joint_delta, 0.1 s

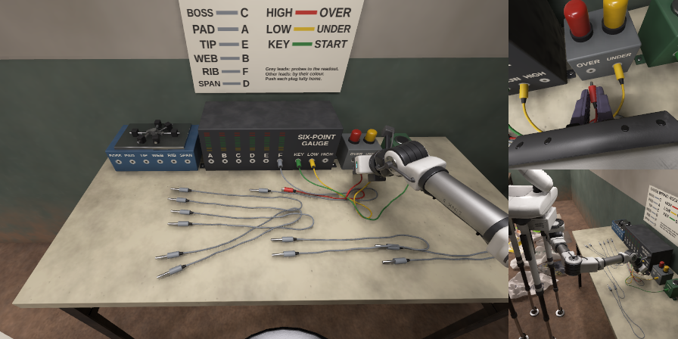R joints 67 93 -97 101 -101 43 18, 869 -99 860, 62 23 -75, 36 -93 1, 12. Torso joints 575. Base. Head 20 44. Camera 248 27 1371, 68 24 -69, 34 -94 0

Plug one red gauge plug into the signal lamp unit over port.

R488494494485488496508488 B500500500
